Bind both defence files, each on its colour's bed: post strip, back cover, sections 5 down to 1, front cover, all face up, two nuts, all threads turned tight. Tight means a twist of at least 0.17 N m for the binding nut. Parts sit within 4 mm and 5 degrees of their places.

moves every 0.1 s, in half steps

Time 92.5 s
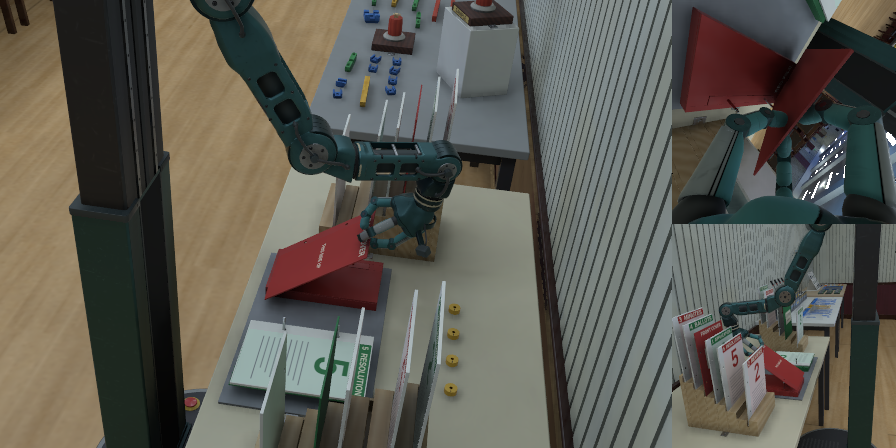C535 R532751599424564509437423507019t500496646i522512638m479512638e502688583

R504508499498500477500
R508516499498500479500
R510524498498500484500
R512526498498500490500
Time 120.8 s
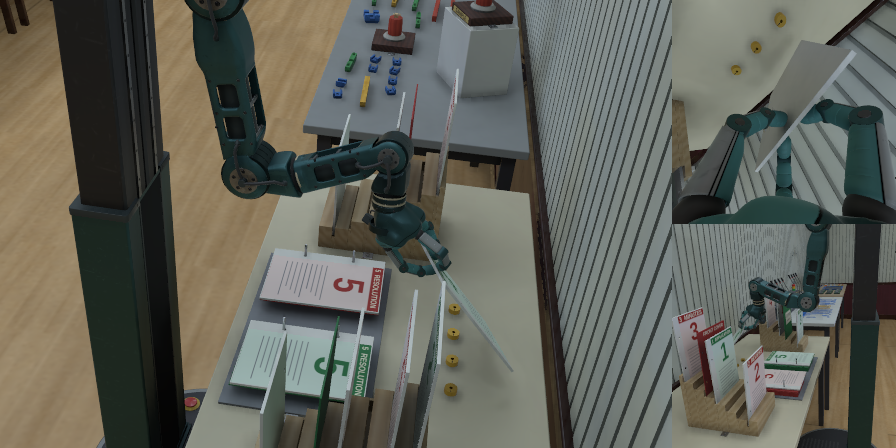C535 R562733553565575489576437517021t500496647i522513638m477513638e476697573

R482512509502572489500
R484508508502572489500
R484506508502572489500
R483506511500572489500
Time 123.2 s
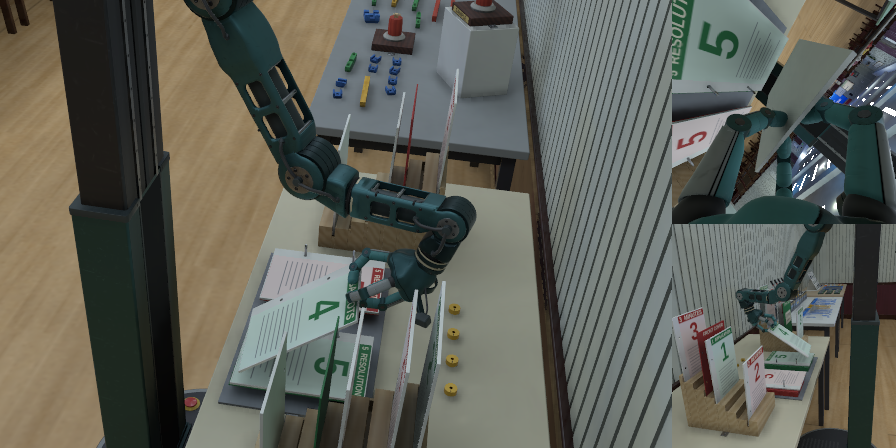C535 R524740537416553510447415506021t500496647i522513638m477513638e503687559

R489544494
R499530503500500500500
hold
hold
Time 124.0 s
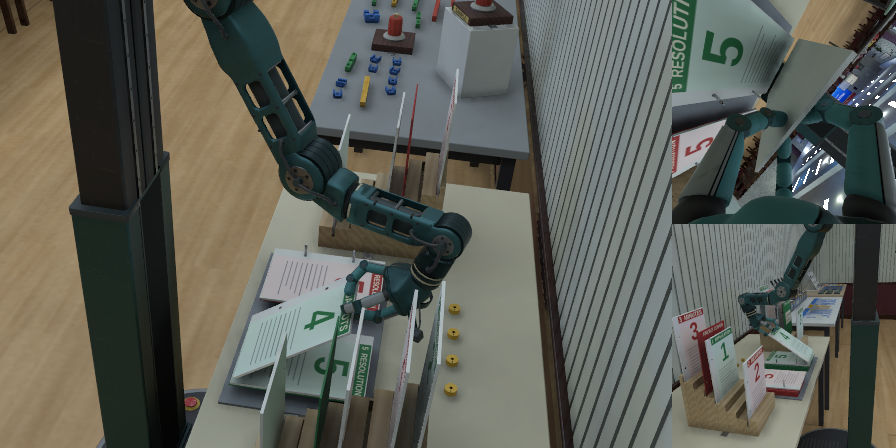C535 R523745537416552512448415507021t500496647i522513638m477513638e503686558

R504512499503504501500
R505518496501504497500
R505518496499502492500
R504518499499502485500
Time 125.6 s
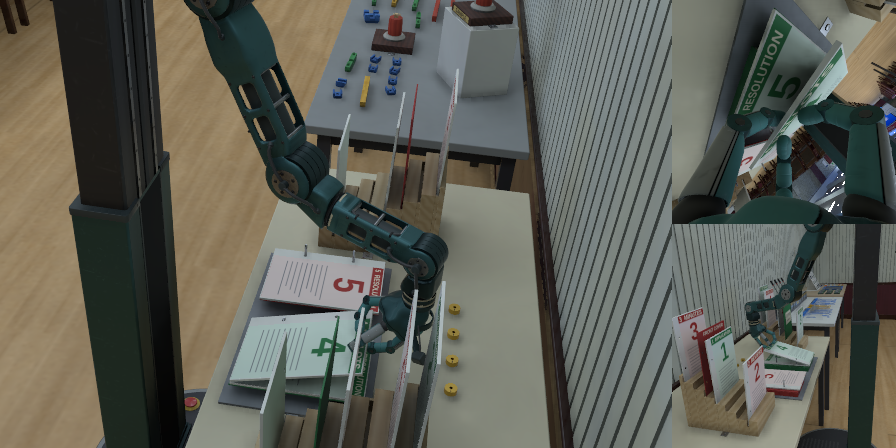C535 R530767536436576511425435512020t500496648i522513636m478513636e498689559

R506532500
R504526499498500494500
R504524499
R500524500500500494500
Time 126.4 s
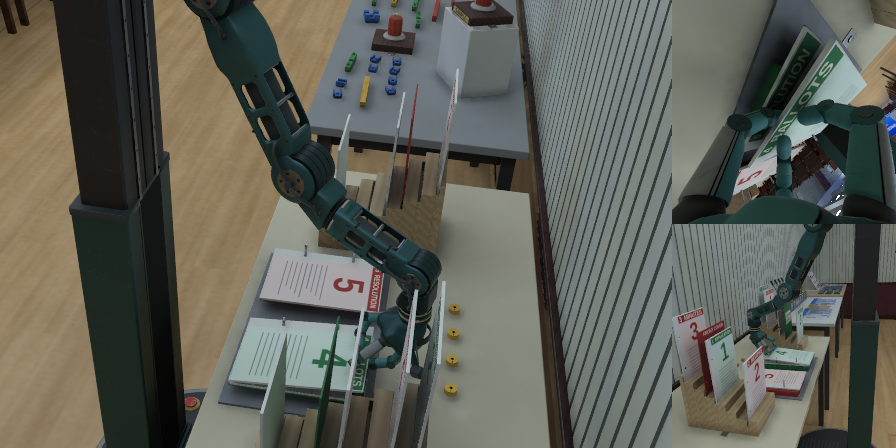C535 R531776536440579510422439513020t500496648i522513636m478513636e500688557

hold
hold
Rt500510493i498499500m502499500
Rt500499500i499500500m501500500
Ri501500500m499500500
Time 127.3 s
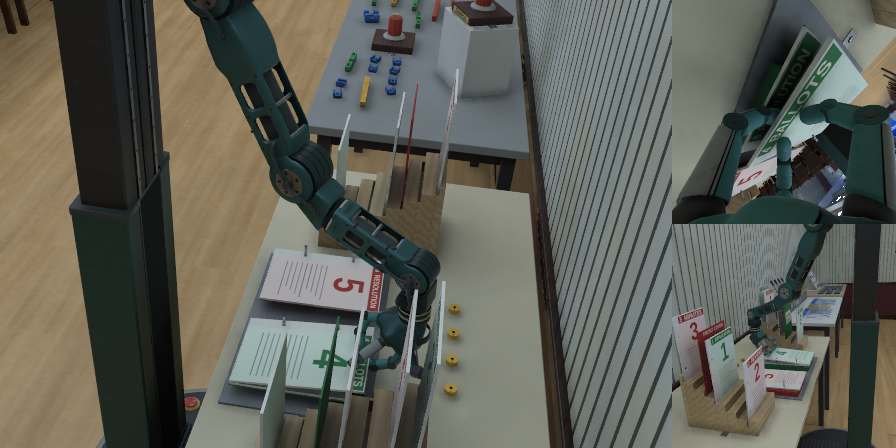C535 R531776536440580510421439513028t500491648i525514636m475514635e500688558

Rt500486489i506503504m494503504
Rt500485486i503502501m497502501
Rt500485487i499499497m501499497
Rt500490490i497498497m503498497
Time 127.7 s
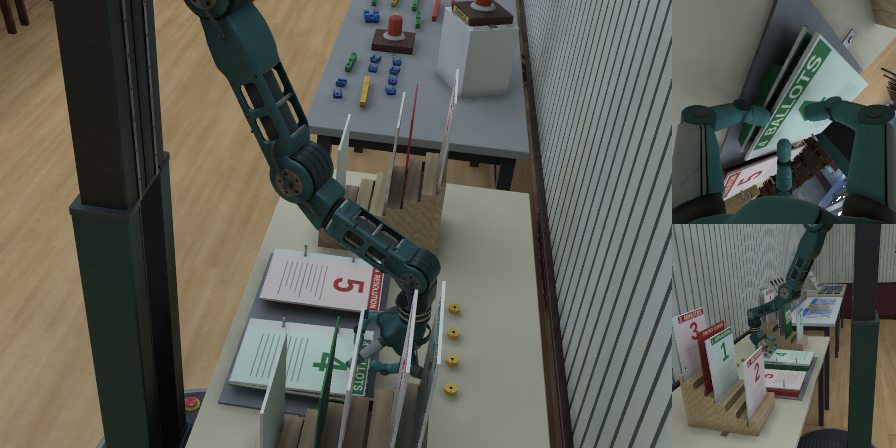C535 R531776536440580510421439513046t500472633i528516638m472516637e500688558

Rt500497497i496498499m503498499
Rt500505504i496498500m504498500
Rt500507505i496498500m504498500
Rt500506504i496498500m504498500
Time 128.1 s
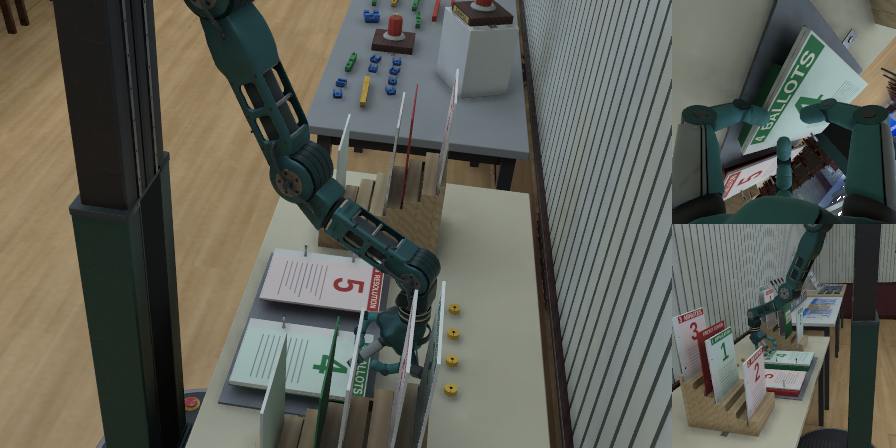C535 R531776536440580510421440513037t500475635i524514637m476514637e500688558

Rt500503502i496498499m504498499
Ri497498500m503498500
R506500500499500498500
R518498497500500494500
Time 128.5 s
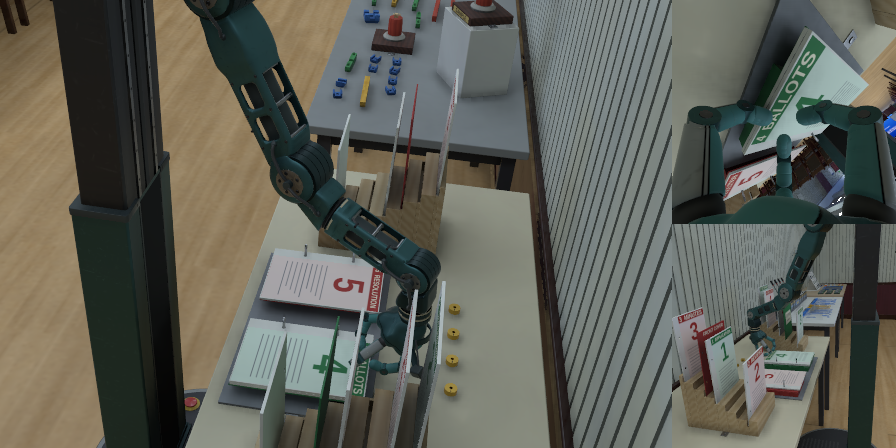C535 R532776535441580510421440513031t500477636i521512637m479512637e500688558

R531492497499500487500
R536476495499500485500
R529456493499500485500
R514438486498498484500
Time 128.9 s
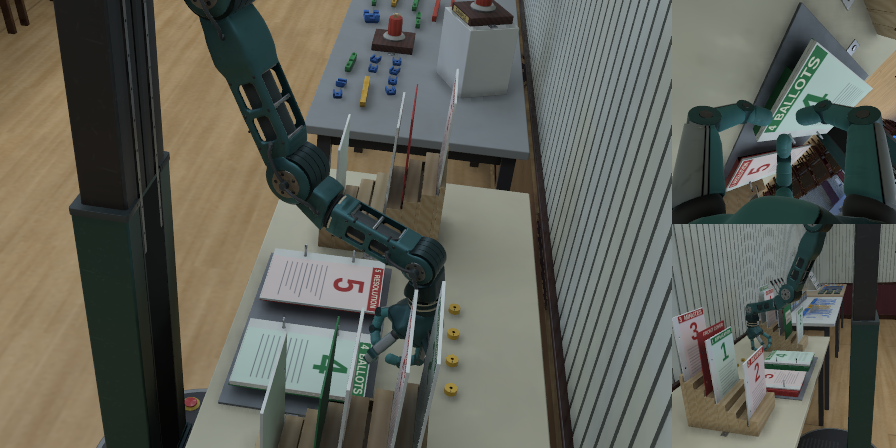C535 R539770534450586509415449514031t500477636i521512637m479512637e498689558

R497422480497498480500
R483408477496498474500
R470396473496496472500
R459392466495496470500
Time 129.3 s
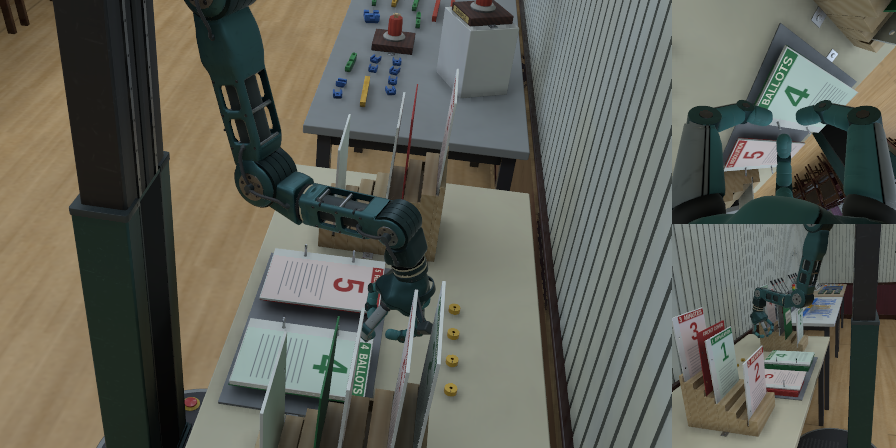C535 R535750529468595505406467513031t500477636i521512637m479512637e484695563

R451390461494498468500
R444392455494498468500
R442396449492498469500
R437402443492498469500
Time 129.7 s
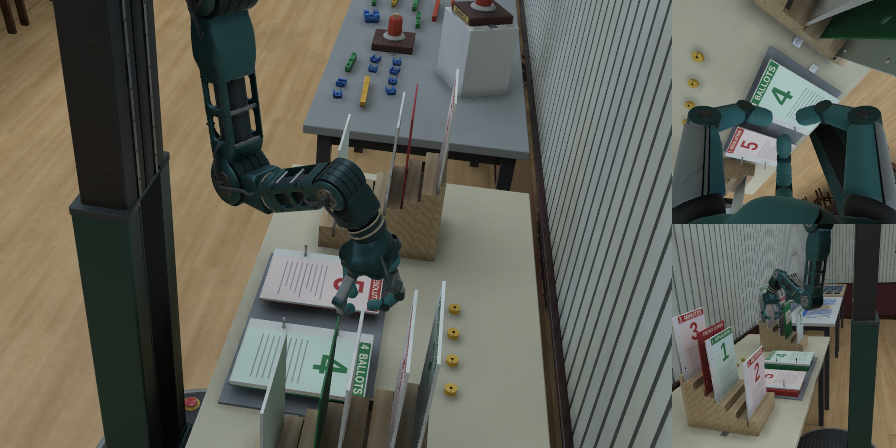C535 R525728519492600500401492513031t500477636i521512637m479512637e473697566

R433412436494500468500
R427424425496500467500
R426436417496500467500
R428446407494502468500
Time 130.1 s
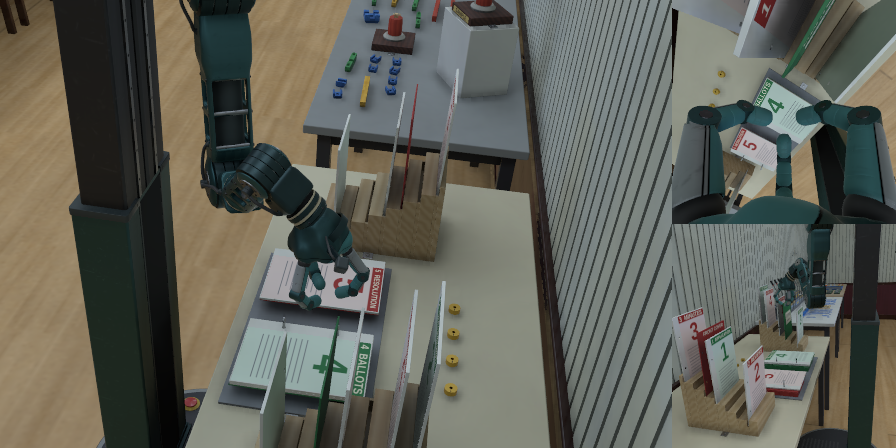C535 R511713503517599496402517512031t500477636i521512637m479512637e469696561

R432458400493502466500
R434478395495500465500
R437500396498500467500
R446528409499500470500
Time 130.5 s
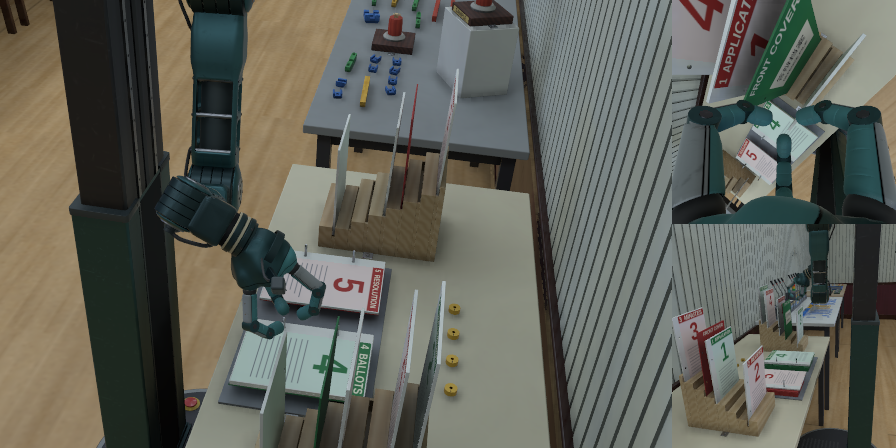C535 R498709481541591494410541512031t500477636i521512637m479512637e463693548

R458550430500500477500
R478558464
R494550489499502496500
R503530501
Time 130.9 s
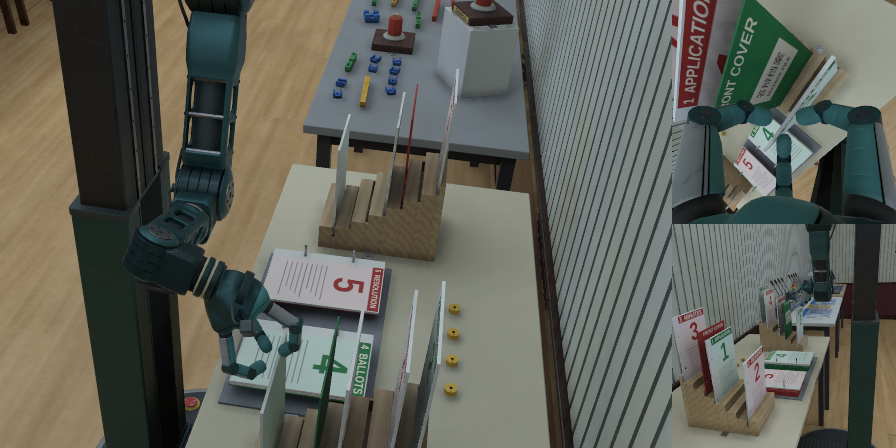C535 R494720474549587494414549512031t500477636i521512637m479512637e459692544

hold
hold
hold
R499504503500500506500
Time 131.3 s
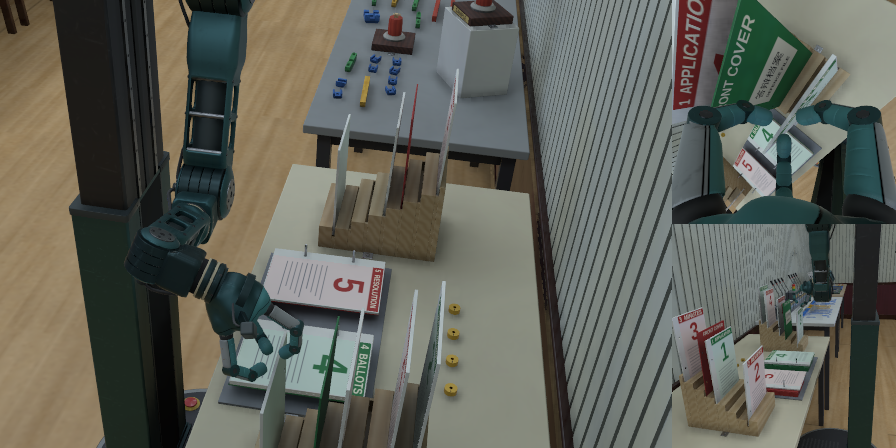C535 R494720474548587493413548512031t500477636i521512637m479512637e460692544

R500510506501498508500
R500520506
R501530502501500502500
R500532500
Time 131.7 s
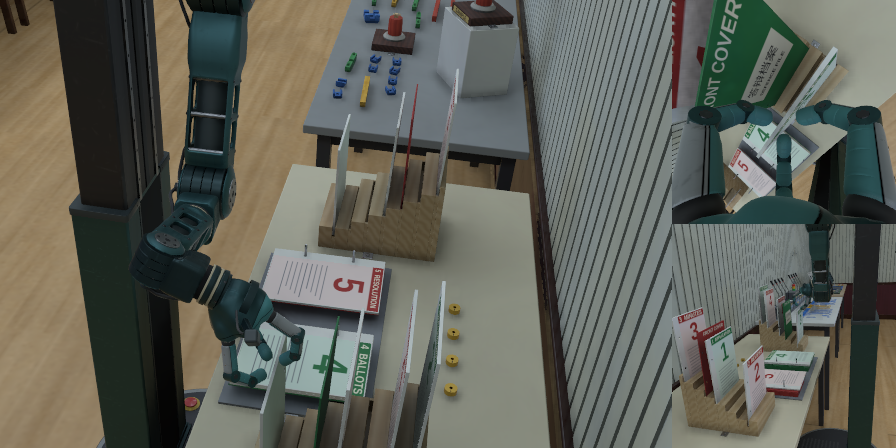C535 R494725475545589494412545512031t500477636i521512637m479512637e460692545

R500528500
R504518500
R510508498
R513502499
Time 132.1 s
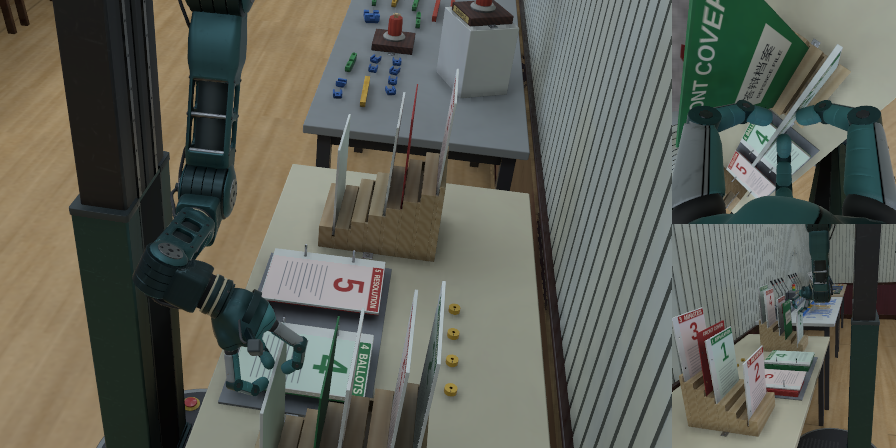C535 R495728475545589494412545512031t500477636i521512637m479512637e461693546

R513502499
R510504498
R506504498
R500508500
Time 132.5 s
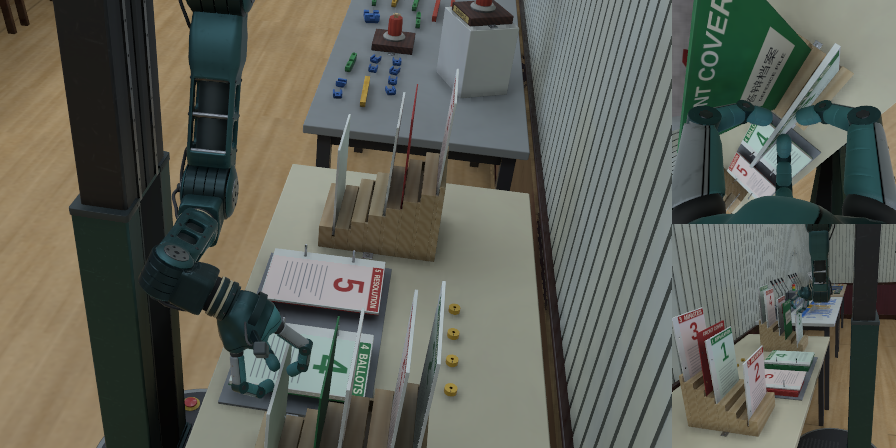C535 R497729474545589494412545512031t500477636i521512637m479512637e461693546

R494512502
R494510502
hold
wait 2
Rt500510507
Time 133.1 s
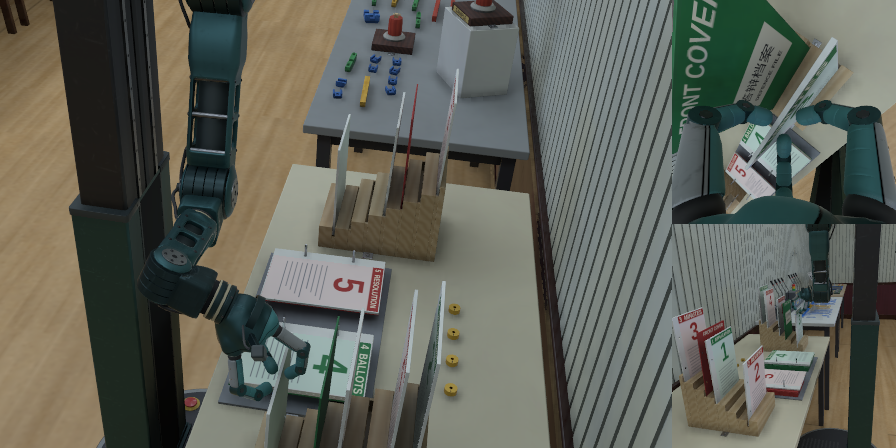C535 R496731475545589494412545512031t500477636i521512637m479512637e461693546

Rt500508508
Rt500509507
Rt500513501
Rt500515498
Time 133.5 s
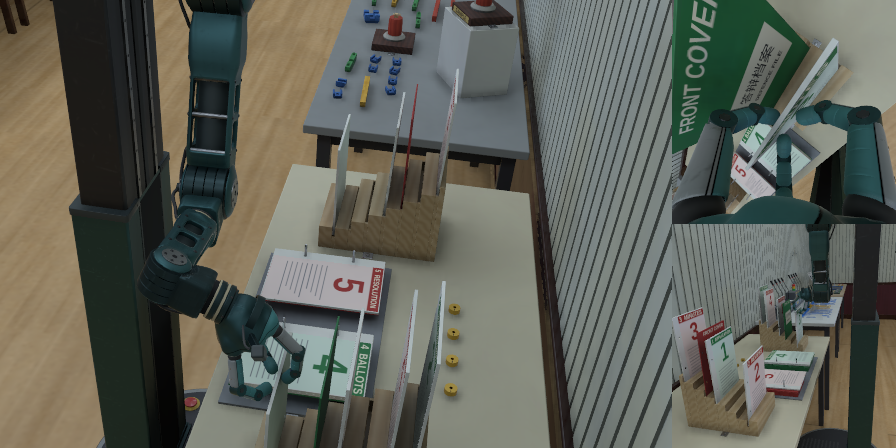C535 R496731475545589494412545512023t500488644i521512637m479512637e461693546

Rt500517496
Rt500519492
Rt500522486
Ri499499499m502499499
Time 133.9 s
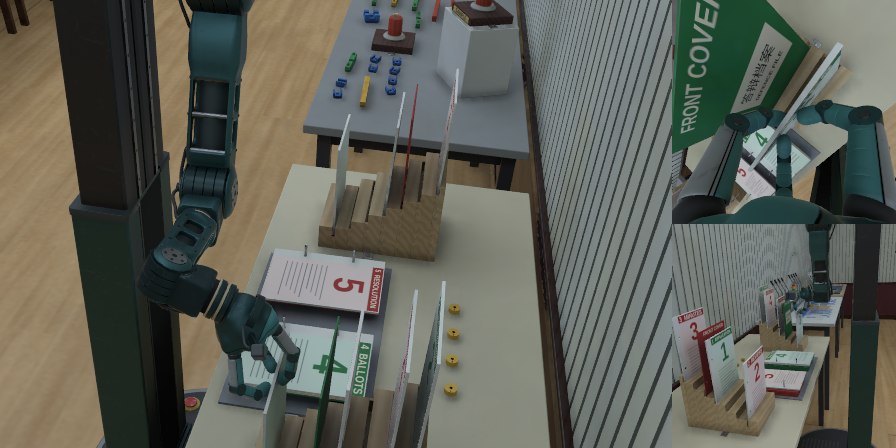C535 R496730475545589494412545512020t500495646i522513637m478513637e461693546

Ri498499499
hold
Rt500519485
R500500500
R504482499
R507458497
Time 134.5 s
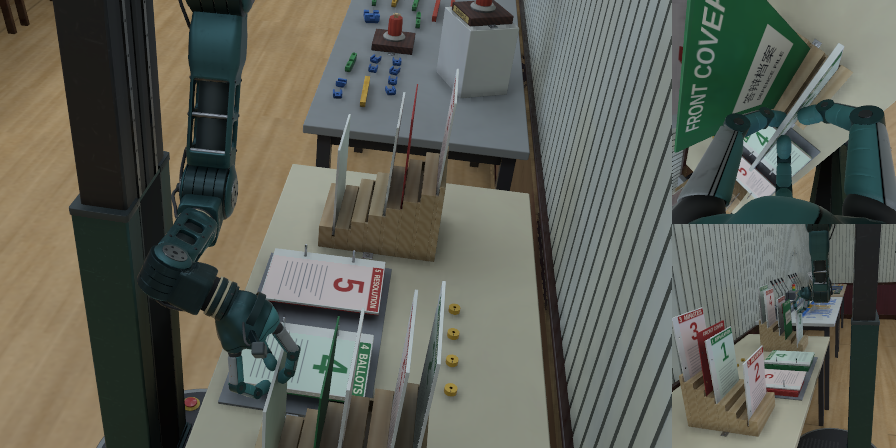C535 R496728475545589494412545512021t500496647i522513637m478513637e461693546

R512434498499500503500
R514420503502500510500
R513418518504498528500
R516424537506500545500
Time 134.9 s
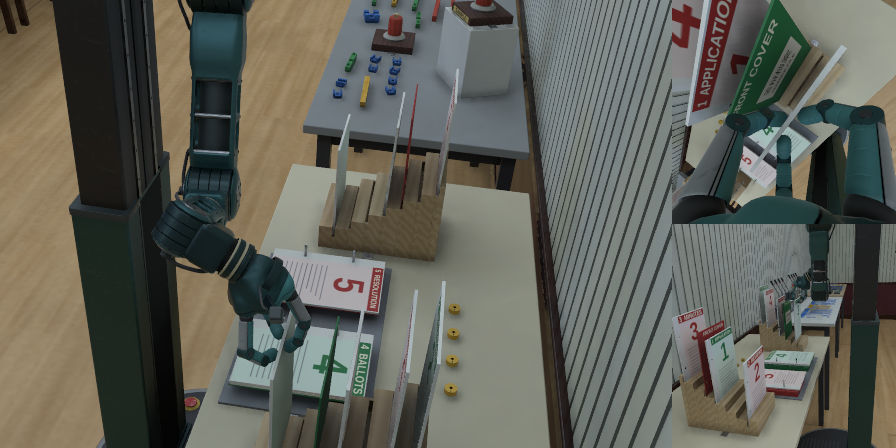C535 R498712477532595496406532512021t500496646i523513637m478513637e463691542

R523444566504506556500
R529466592499514560500
R535494609494522556500
R540512611489526549500
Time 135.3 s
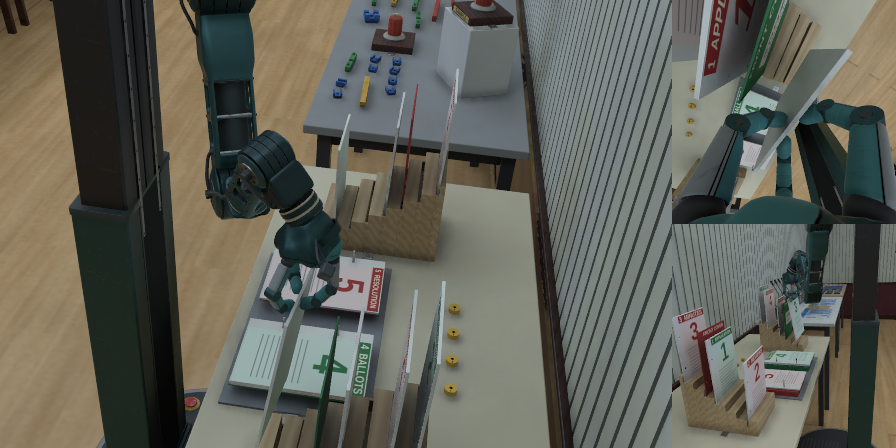C535 R504708496491599493403493524021t500496646i523513637m477513637e473693547

R547528606490522547500
R553538600493516548500
R560552591499508554500
R565564580507502557500
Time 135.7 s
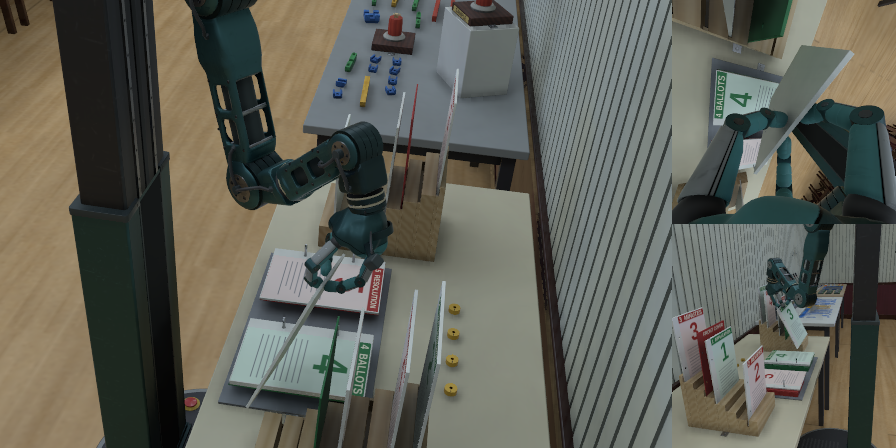C535 R514717516454589492415459534021t500497646i523513638m477513637e481695560

R564570568513496557500
R558570557519494555500
R543566552526494552500
R526560550533496547500
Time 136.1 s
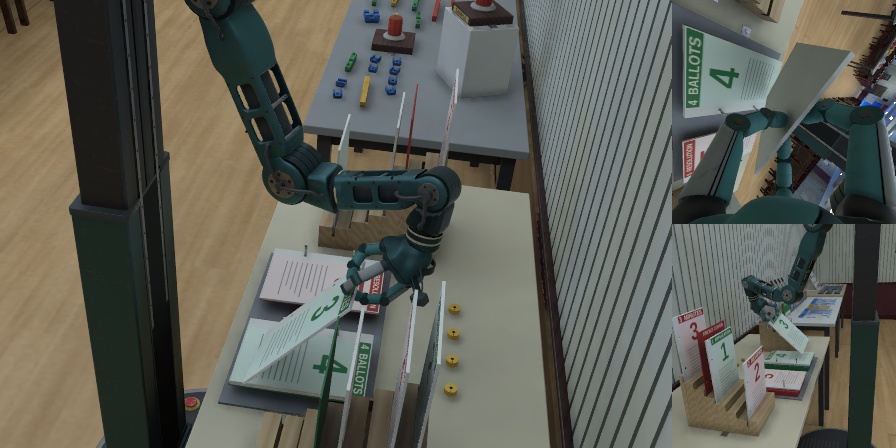C535 R524730529423564501438425522021t500497645i523513638m477513637e496690560

R511560545534498538500
R501564542530500527500
R496560529521502516500
R495552515
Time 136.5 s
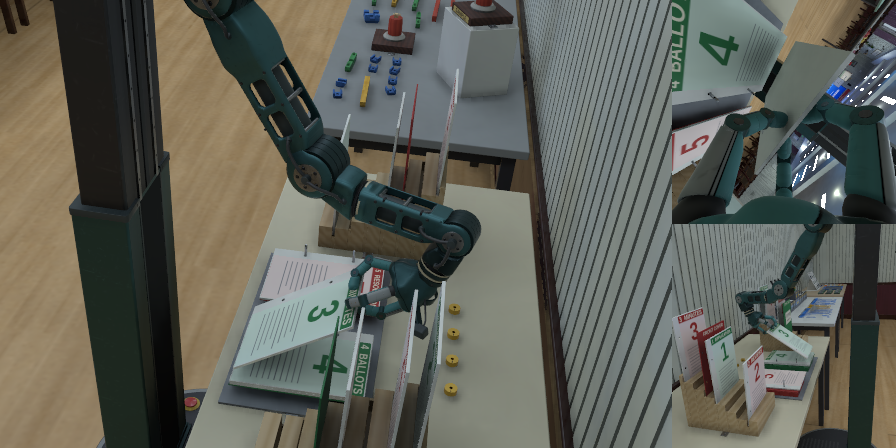C535 R524742536413548512453412507021t500497645i523513638m477513638e507684557

R497534503
hold
hold
R502510499501500502500
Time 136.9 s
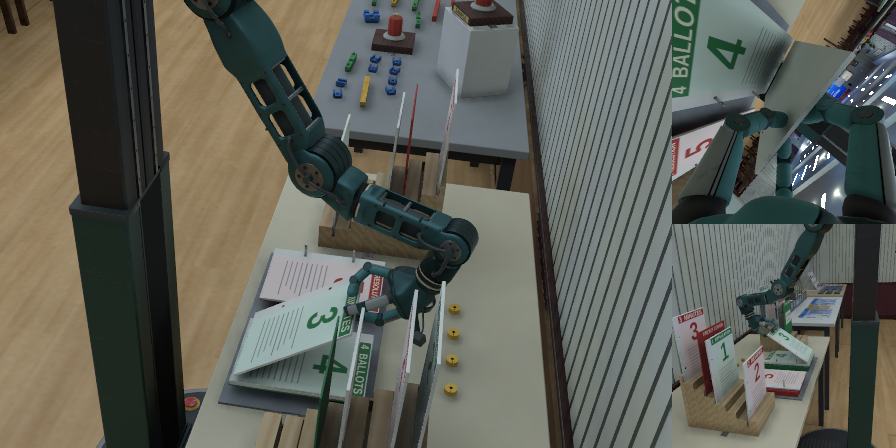C535 R524746537413548512452413507021t500497645i523513638m477513638e507683556

R504520499
R506522498499500498500
R504520499498500490500
R504520500498500479500
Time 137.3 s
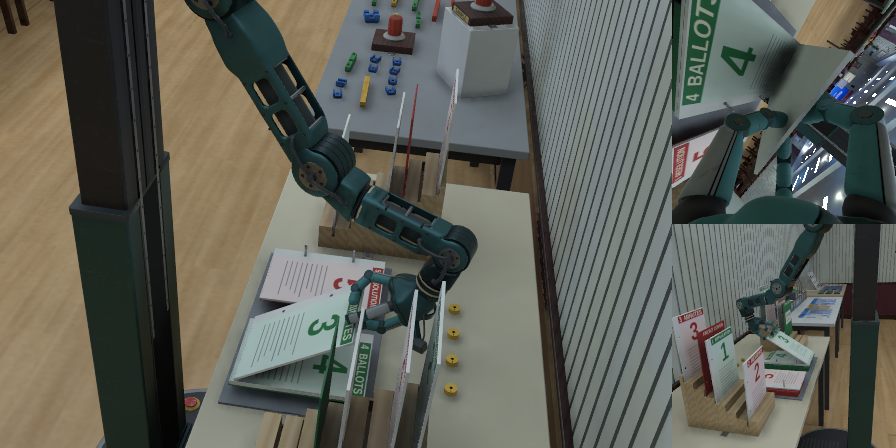C535 R525750536415552512448415507021t500497645i523513638m477513637e509682556

R504518500496500474500
R504516499496500472500
R506518498496500472500
R508528499498500477500
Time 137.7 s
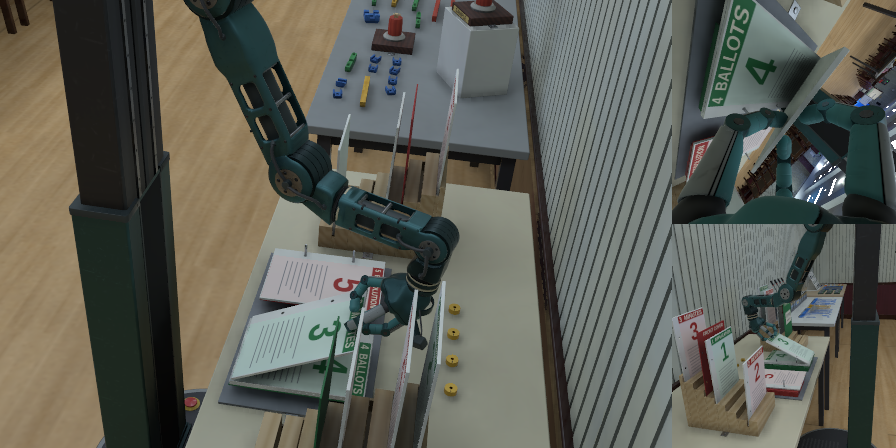C535 R527755536428568510432427509021t500496646i523513637m477513637e499689559

R511536500499500485500
R511532500499500492500
R508526499500500494500
R508522499500500494500
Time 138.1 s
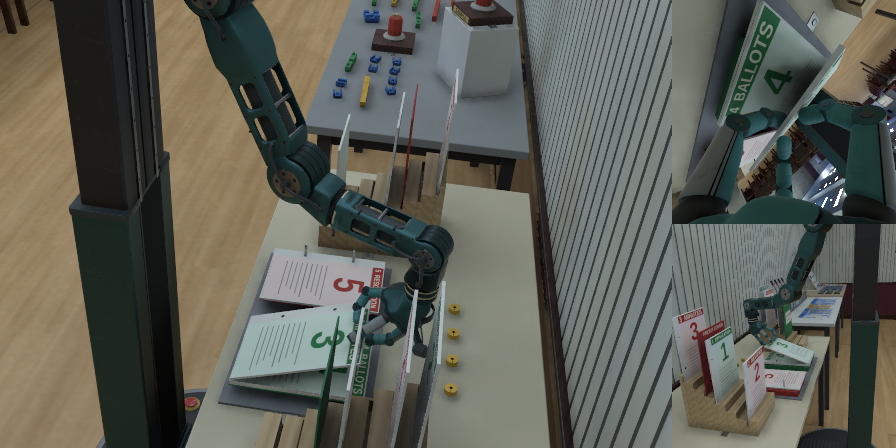C535 R529761536432572510428431509021t500496646i523513636m477513636e498689559

R506522498498500494500
R506526498499500492500
R506532500499500492500
R504532500499500492500
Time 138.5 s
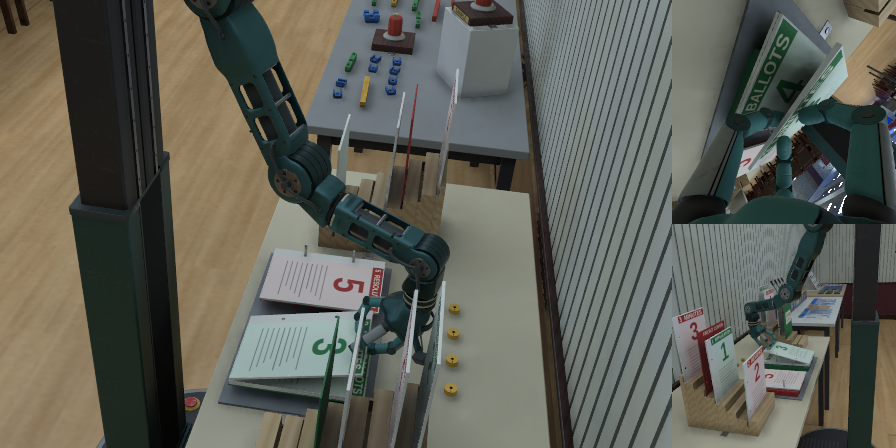C535 R530767536435575509425434510021t500496647i523513636m477513636e499689559

R504526500499500492500
R502524499499500492500
R502524499500500494500
R502524499500500494500
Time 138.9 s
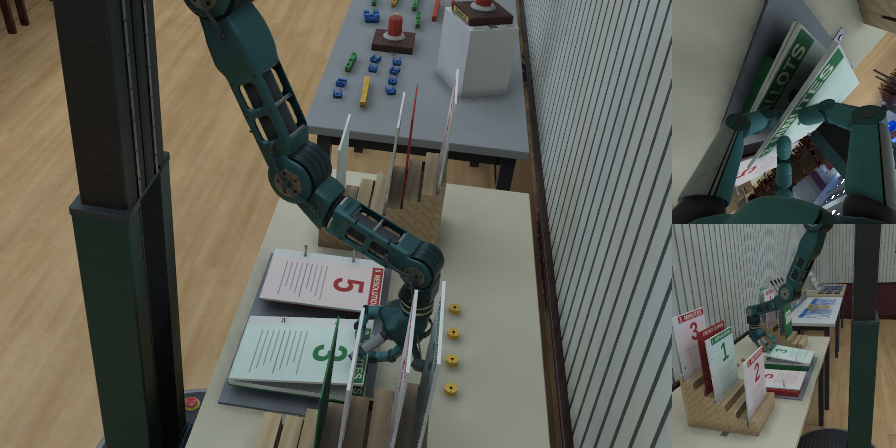C535 R531773536438578509422438510021t500496647i523513636m477513636e499689558

R502522499500500494500
R500516500
hold
R500500500499500498500
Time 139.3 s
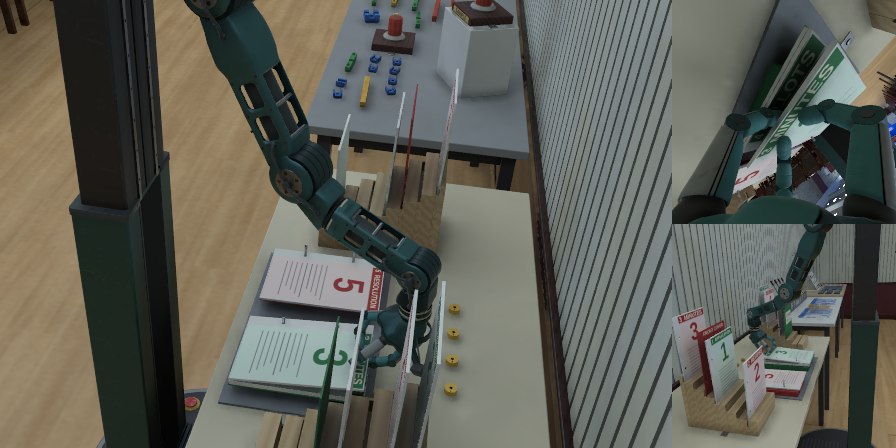C535 R531775536440579509421439510021t500496647i523513635m478513635e499688558

hold
R500500500499500498500
hold
Rt500515489i498499501
Rt500505496i499499500m501499500
Rt500499500i501500500m499500500
Rt500499500i501501500m499501500
